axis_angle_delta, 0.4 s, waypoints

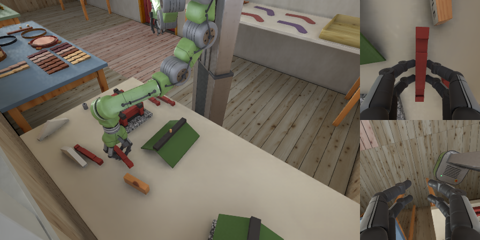R 68 -493 216, 0 0 -100, -34 94 0, 33, tips 19 -25 146, 18 24 146, -18 24 147, -18 -24 147. L 461 336 51, 0 0 -100, 91 42 0, 17, tips 19 18 146, 18 -15 146, -18 -15 146, -18 17 146. Base. Camera 390 912 756, -23 -68 -70, -95 33 0

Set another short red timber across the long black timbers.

right position: -0.1 0.0 0.0; rotation: 0.09 -1.00 -0.01 0.1; gripper: 3.3; thumb: 0.0 0.0 0.0; index: 0.0 0.0 0.0; middle: 0.0 0.0 0.0; ring: 0.0 0.0 0.0
left position: 0.0 -8.8 7.8; rotation: 0.00 0.01 -1.00 20.3; gripper: 0.2; thumb: 0.0 -1.2 -0.5; index: 0.0 1.7 -0.7; middle: 0.0 1.8 -0.7; ring: 0.0 -1.6 -0.6
base: 0.0 0.0 0.0
